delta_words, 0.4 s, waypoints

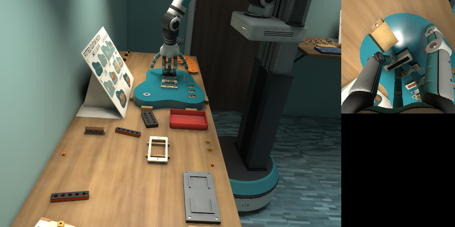R 32 524 1399, 4 98 19, 1 19 -98, 17, tips 0 -17 146, 89 -29 145, 10 13 146, -10 13 146, -89 -29 145. Base. Camera 600, 4 49 87, 100 -7 0

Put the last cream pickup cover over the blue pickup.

R right 4 down 3 away 6 tipnear 8 tipleft 3 close 15t500511494i500500500m500492497r501490496l500500500 B500500500
